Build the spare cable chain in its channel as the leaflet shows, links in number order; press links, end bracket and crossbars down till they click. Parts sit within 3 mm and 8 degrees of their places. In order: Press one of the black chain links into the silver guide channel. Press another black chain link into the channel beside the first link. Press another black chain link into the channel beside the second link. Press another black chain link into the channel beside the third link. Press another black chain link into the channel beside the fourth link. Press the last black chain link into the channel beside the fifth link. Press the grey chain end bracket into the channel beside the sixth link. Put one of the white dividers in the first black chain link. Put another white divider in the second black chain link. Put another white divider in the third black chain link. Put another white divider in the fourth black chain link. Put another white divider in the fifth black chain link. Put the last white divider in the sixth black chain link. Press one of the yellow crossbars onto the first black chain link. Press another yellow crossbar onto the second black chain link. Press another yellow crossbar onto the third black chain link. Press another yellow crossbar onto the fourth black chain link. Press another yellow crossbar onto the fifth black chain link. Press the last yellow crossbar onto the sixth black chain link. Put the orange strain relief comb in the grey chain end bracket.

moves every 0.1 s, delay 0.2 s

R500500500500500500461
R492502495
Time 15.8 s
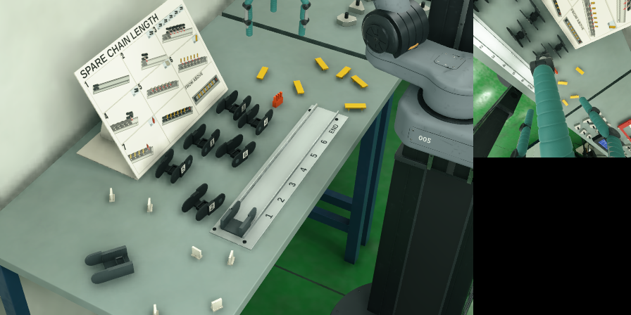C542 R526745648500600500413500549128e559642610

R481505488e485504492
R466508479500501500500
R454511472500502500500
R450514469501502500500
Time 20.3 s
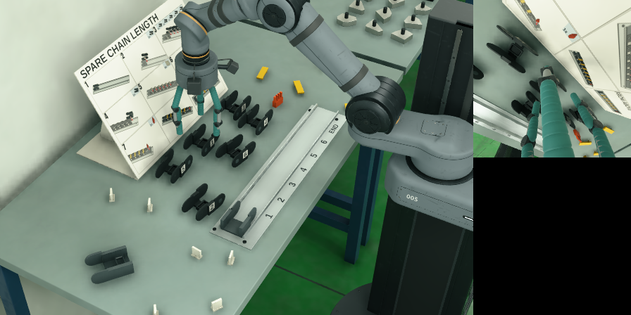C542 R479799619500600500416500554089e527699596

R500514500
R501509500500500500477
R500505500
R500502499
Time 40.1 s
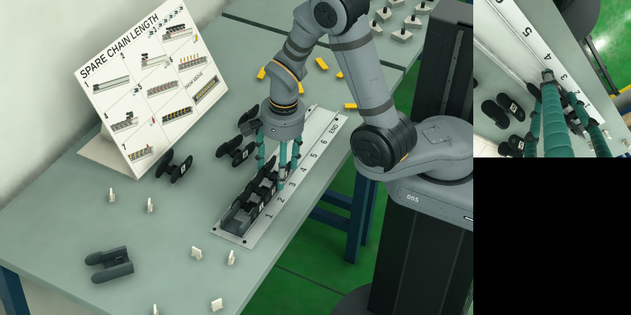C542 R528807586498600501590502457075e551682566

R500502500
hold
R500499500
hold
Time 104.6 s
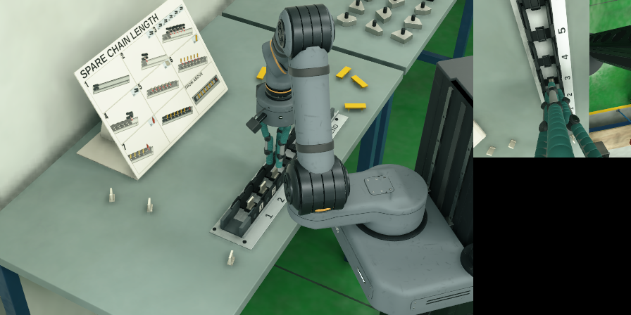C542 R525797586499600500600501505016e534683546

R477499443499493499500
R477503444499493500500
R477505443499493500500
R477507443499493500500
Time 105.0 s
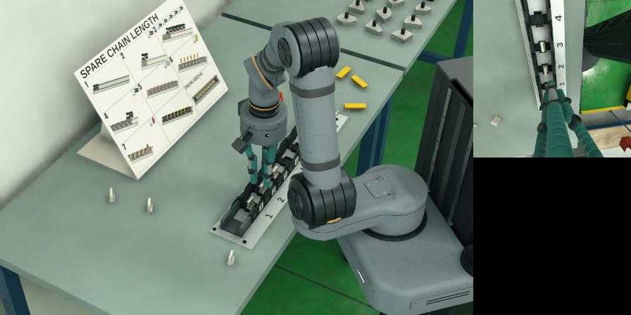C542 R516793562500600500599500514020e534678526

R477509444499493500500
R477510445500494501500
R481511452500495501500
R486512465499496501500e493506486
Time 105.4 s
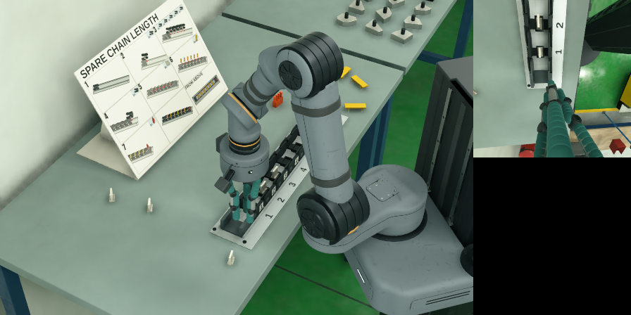C542 R506796537501600500597499525020e533677512

R491510480
R496505491
R498502497
hold
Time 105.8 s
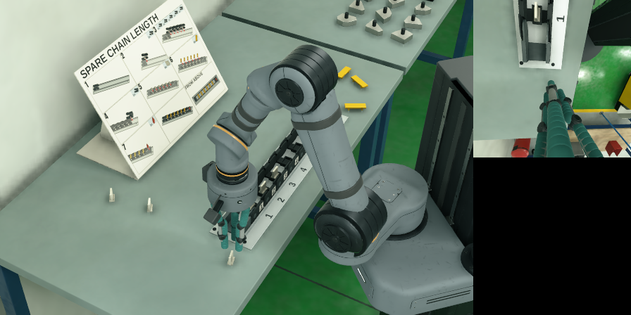C542 R501800524500600500596500529020e530679505

hold
hold
hold
R500506501
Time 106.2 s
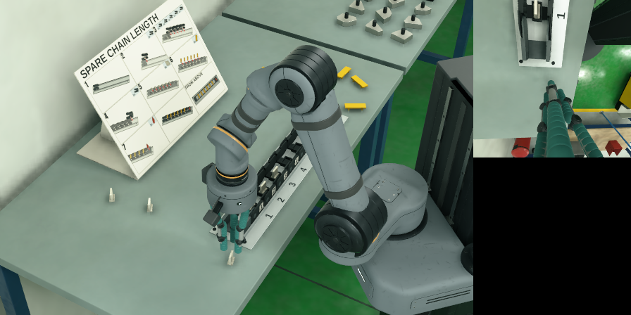C542 R501801523500600500596500529020e530679505

R500512501500500499500
R499515500
R499514500501500500480
R501508500
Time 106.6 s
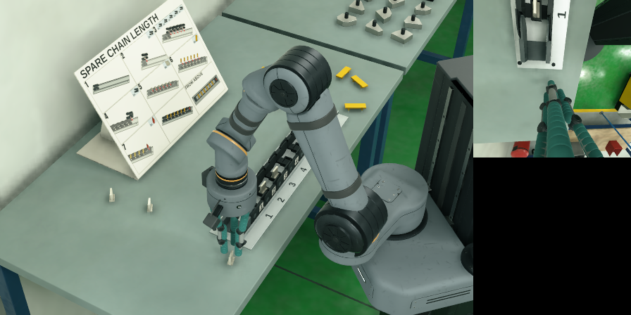C542 R501804524501600500596500529020e528680506

R501502500
hold
hold
hold
